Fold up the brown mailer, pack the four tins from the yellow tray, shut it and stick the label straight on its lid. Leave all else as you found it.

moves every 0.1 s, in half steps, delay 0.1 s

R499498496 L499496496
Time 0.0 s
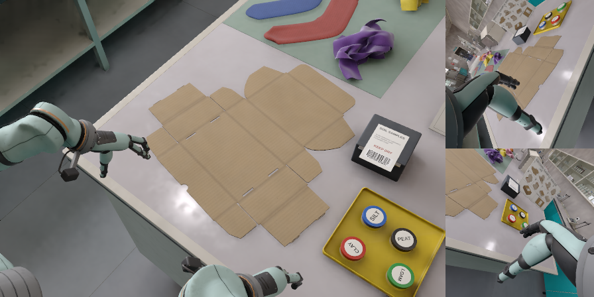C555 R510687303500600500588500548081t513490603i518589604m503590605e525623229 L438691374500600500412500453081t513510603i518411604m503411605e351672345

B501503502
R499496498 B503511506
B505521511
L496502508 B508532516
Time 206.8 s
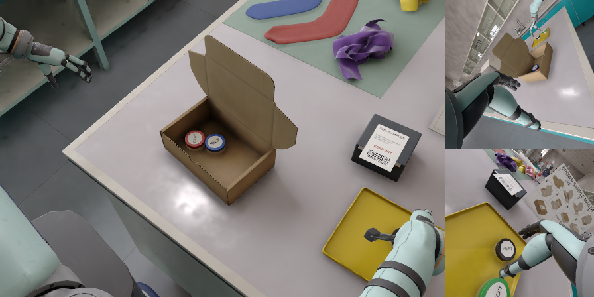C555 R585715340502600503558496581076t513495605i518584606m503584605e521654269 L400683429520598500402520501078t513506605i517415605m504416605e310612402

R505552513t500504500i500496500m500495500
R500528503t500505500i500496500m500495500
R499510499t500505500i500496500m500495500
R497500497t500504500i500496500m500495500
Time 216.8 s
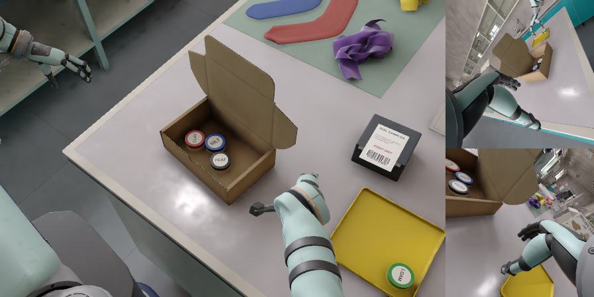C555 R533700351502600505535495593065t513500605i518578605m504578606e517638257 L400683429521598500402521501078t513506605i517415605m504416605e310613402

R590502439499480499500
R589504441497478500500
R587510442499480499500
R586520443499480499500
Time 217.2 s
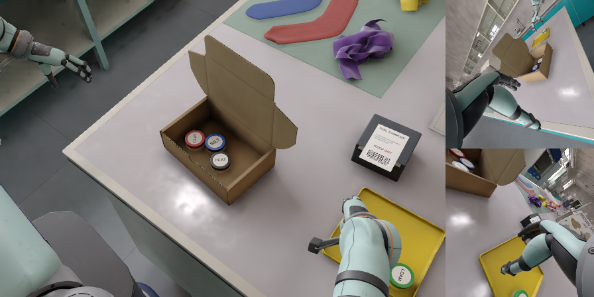C555 R554702338501600504521496598065t513500605i518578605m504578606e516640252 L400683429521598500402521501078t513506605i517415605m504416605e310613402

R582528445499480499500
R578540449499482499500
R576550454499484499500e516574553
R555544464499488499500e512566552
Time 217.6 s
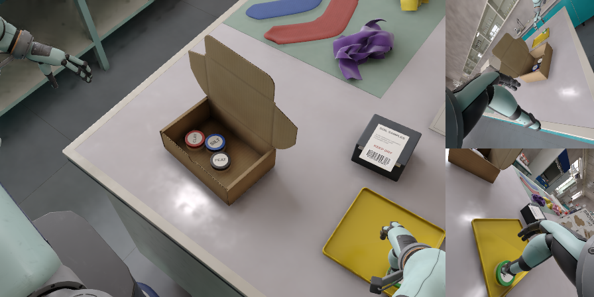C555 R573709326500600504506496600065t513500605i518578605m504578606e518650257 L400683429521598500402521501078t513506605i517415605m504416605e310613402

R521524481
R501502496
hold
hold
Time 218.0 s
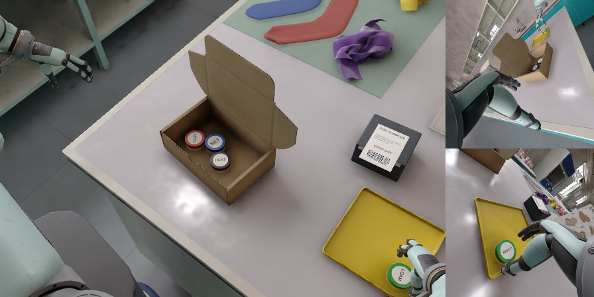C555 R580715321500600503501497600065t513500605i518578605m504578606e520658263 L401683429520598500402520501078t513506605i517415605m504416605e310613402

hold
hold
R497498503
hold
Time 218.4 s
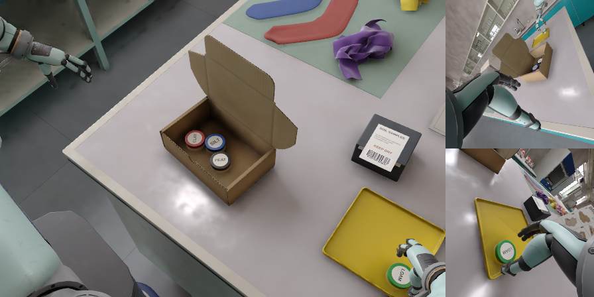C555 R580715321500600503501497600065t513500605i518578605m504578606e520658263 L401683429520598500402520501078t513506605i517415605m504416605e310613402

hold
hold
R496528504t500503500i500494500m500495500
R496558510501500501500e497552524
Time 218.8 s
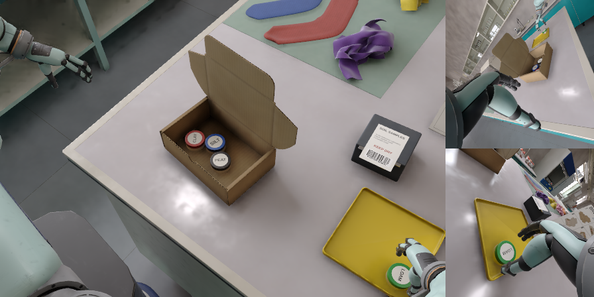C555 R580715321501600503501497600065t513500605i518578605m504578606e520658263 L400683429520598500402520501078t513506605i517415605m504416605e310613402

R497550506t500504500i500494500m500495500e496550521
R497530500t500503500i500494500m500495500
R497510500t500503500i500495500m500495500
Rt500503500i500495500m500495500
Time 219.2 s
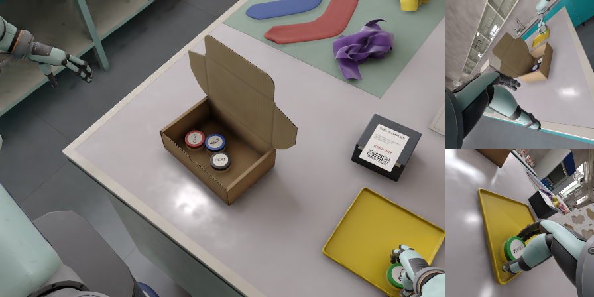C555 R580726323500600504501496600055t513504605i518570605m504572606e519666266 L401683429520598500402520501078t513506605i517415605m504416605e310613402

Rt500504500i500495500m500495500
Ri500498500m500495500
Rt500499500m500499500
Rt500507500i500496500m500498499
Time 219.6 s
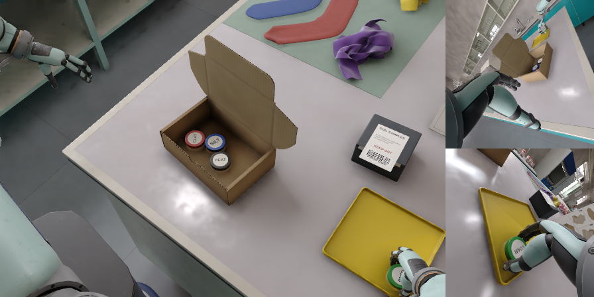C555 R580726323500600504501496600049t513505605i518566605m504567606e519667266 L400683429520598500402520501078t513506605i517415605m504416605e310613402

Rt500515499i499491499m500496499
Rt501521498i499488498m500494498
hold
Rt501520497i500486497m500492498
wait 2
R499486499
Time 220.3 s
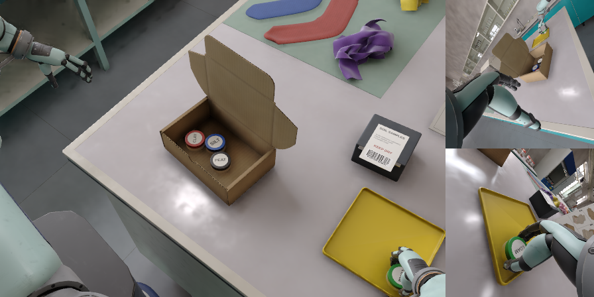C555 R580726323500600504501496600045t513507605i518564605m503566605e519667266 L401683429520598500402520501078t513506605i517415605m504416605e310613402

R499470499
R499442499
R496422499
R496444499
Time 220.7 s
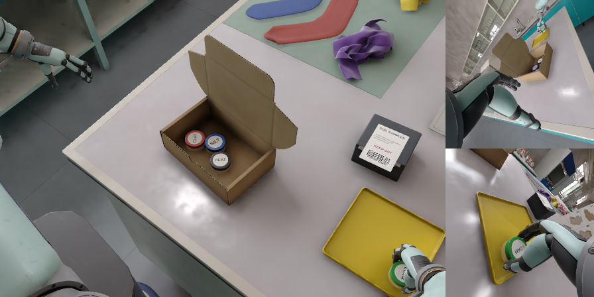C555 R580720323500600503501497600045t513507604i518564605m503566605e519663265 L401683429520598500402520501078t513506605i517415605m504416605e310613402

hold
R500494500
hold
R493492504
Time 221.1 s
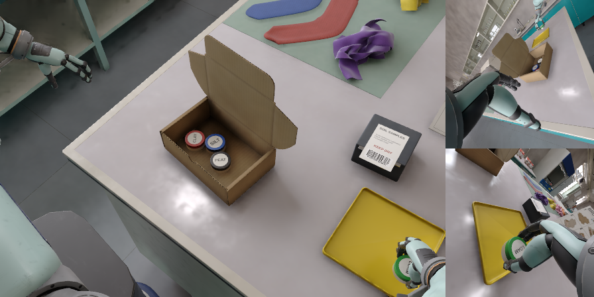C555 R580713323500600503501497600045t513507604i518564605m503566605e519660263 L400683429520598500402520501078t513506605i517415605m504416605e310613402

R468472525
R441452546
R424452555500504500500
R418460555501510501500
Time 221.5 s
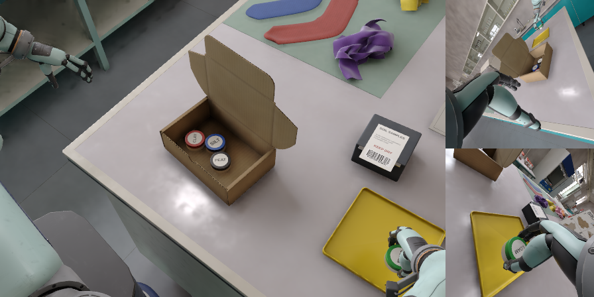C555 R573708328500600503501497600045t513507604i518564605m503566605e519656259 L401683429520598500402520501078t513506605i517415605m504416605e310613402

R413468552503516500500
R410476550503520500500e492460479
R405482548501524501500
R404488547501526501500
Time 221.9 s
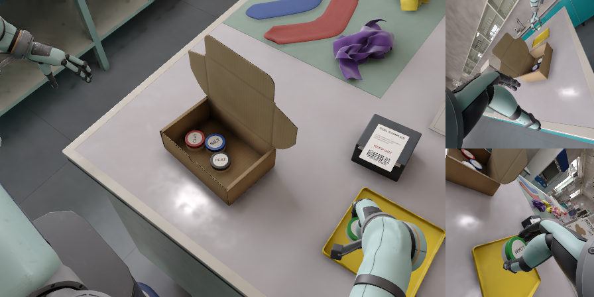C555 R555701340501600504513496599045t513507604i518564605m503566605e517648253 L400683429520598500402520501078t513506605i517415605m504416605e310613402

R407490550501526501500
R408492554501524501500
R416496561501518501500
R424498569501512501500
